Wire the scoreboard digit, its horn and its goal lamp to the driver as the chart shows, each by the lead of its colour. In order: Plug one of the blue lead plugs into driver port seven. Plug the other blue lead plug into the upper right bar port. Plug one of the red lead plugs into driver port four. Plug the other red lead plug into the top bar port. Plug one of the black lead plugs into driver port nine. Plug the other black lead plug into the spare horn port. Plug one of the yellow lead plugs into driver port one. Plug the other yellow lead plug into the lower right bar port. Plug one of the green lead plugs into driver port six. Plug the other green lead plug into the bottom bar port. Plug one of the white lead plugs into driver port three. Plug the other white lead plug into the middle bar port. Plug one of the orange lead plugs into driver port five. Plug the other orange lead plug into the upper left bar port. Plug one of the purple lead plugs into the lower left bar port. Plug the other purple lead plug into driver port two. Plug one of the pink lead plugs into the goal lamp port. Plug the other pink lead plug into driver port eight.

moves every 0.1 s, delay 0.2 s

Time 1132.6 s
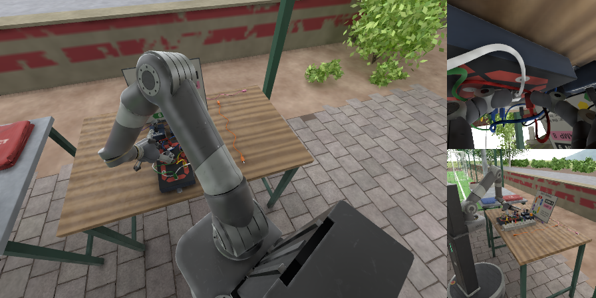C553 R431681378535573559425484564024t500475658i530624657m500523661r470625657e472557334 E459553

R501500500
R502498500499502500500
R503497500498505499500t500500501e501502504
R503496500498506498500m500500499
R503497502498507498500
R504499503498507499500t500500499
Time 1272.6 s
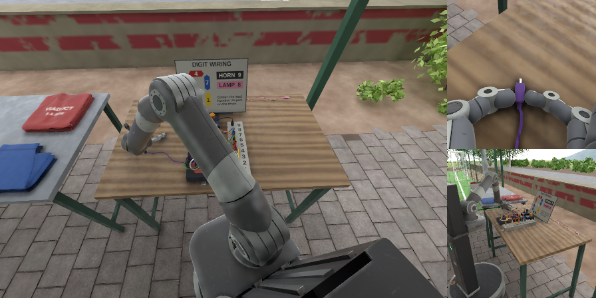C553 R388692403465570563581489557011t500480658i530622659m500514660r470625656e474570335 E474553

Rt500522485i500493505m500465471
Ri500492506m500467474r500493506
R499502500499500501500t500523486i500495504m500466474r500493506
Ri500498501r500493506
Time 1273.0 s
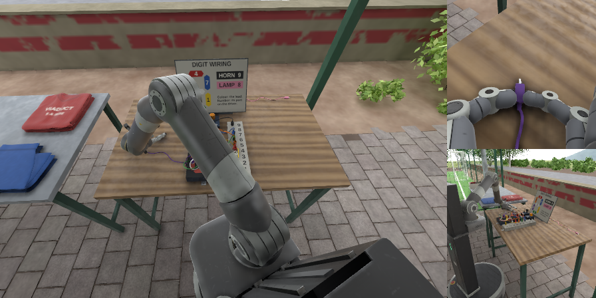C553 R388692403466570563581488557007t500481656i530614666m500512659r470624658e473570335 E474553

Ri500499500m500465473
Rr500492506
Ri500495503
Ri500503498r500503497
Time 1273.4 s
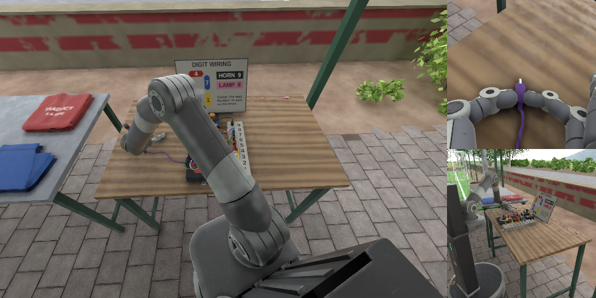C553 R388692403467570563581488557007t500482657i530608670m500512659r470623659e473570335 E474553

Ri500518486r500507494
Rr500505495
Ri500515488r500502498
hold
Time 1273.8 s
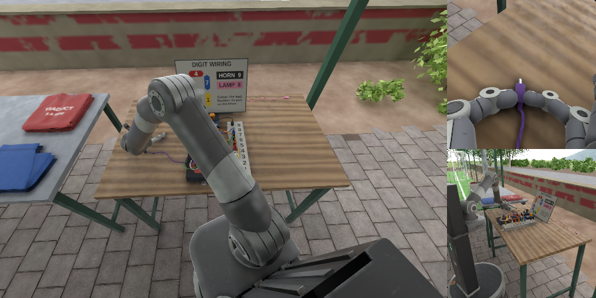C553 R388692403466570563581488557007t500482657i530620661m500513659r470627655e473570335 E474553

Rr500499501
hold
Rr500499502
hold
hold
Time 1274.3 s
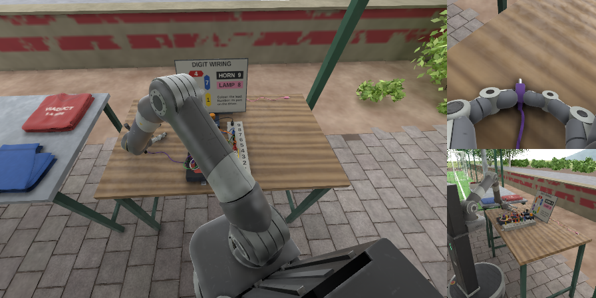C553 R388692403465570562581489557007t500482657i530627655m500513659r470627655e474570335 E474553

R502490497499499501500
R505477495498497502500e517482497
R509468495496492506500e533476502
R512466495494487509500
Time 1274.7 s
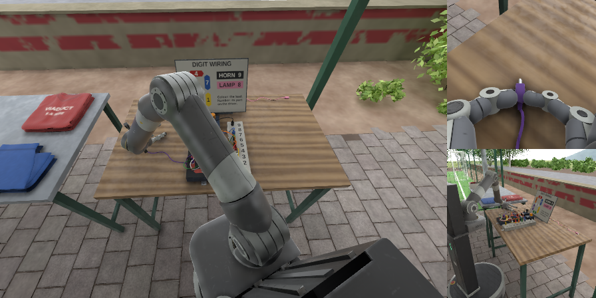C553 R389687402463570561580491559007t500482657i530626655m500512659r470625657e478566334 E474553

R514468494492485509500
R516470493491485508500
R516472494490486508500
R521470494490486507500
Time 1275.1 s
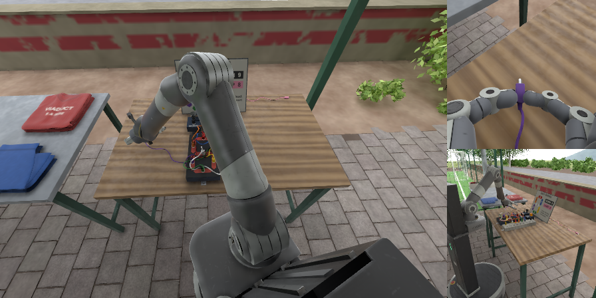C553 R395673399444570544567507574007t500482657i530626655m500512659r470625657e499557337 E474553

R529465491488485505500
R536463488487486502500
R541467487488488499500
R544473488489491496500e517479475
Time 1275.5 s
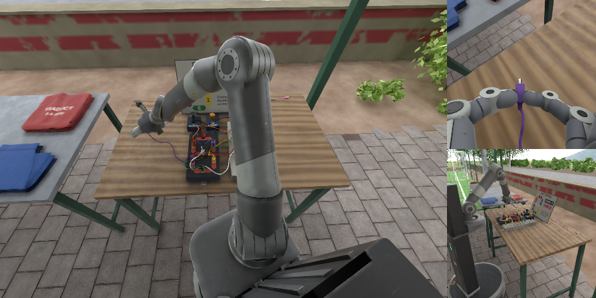C553 R406658394432571520550525583007t500482657i530626655m500512659r470625657e517549334 E474553

R546477488490494493500e511480473
R548482487491497490500
R549486486492500486500
R550488487493502484500
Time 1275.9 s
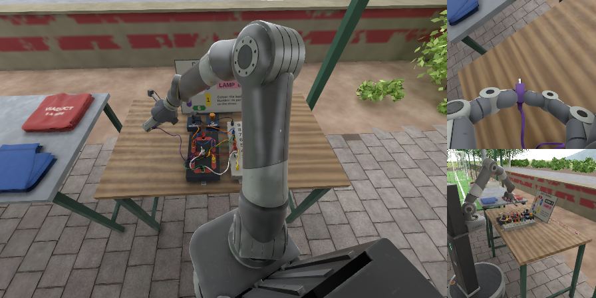C553 R427648388438579504546532583007t500482657i530626655m500512659r470625657e522540321 E474553

R550489487494504482500
R550491488493505481500
R549491488492506481500
R550491488492507481500
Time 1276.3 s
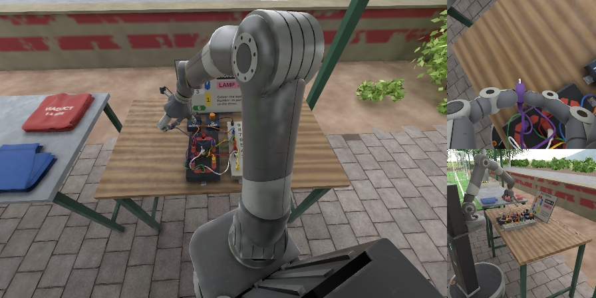C553 R449644382460591498558527577007t500482657i530626655m500512659r470625657e520533308 E474553

R551491488491507482500
R550491488490507482500
R550492489489507482500
R550493488488508483500
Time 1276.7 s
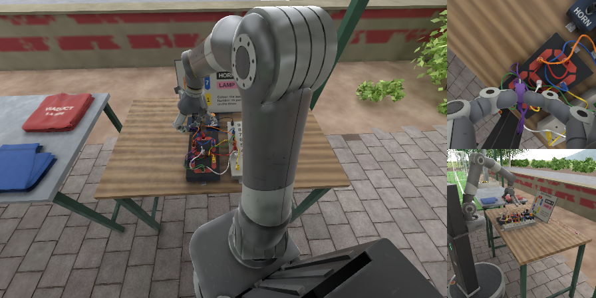C553 R472640376484598489573519566007t500482657i530626655m500512659r470625657e520531301 E474553

R550494488487509483500
R551496488487509484500
R551499488486509485500
R550505487485509485500
